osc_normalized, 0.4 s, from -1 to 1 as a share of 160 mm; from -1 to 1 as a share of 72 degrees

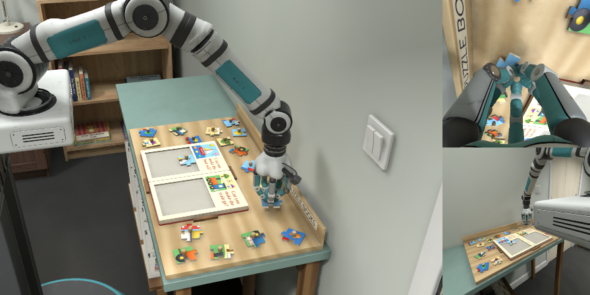R 669 -194 70, 0 0 -100, -77 64 0, 6, tips 0 -10 146, 10 -3 147, 7 9 146, -7 9 147, -10 -3 147. Base. Camera 228 -1215 911, 24 82 -53, 96 -27 1

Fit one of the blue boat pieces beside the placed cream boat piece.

[-0.109, 0.152, 0.083, -0.001, -0.001, -0.223, 0.91, 0.000, 0.000, 0.000, 0.000, 0.000, 0.000, 0.000, 0.000, 0.000, 0.000, 0.000, 0.000, 0.000, 0.000, 0.000, 0.000, 0.000, 0.000]
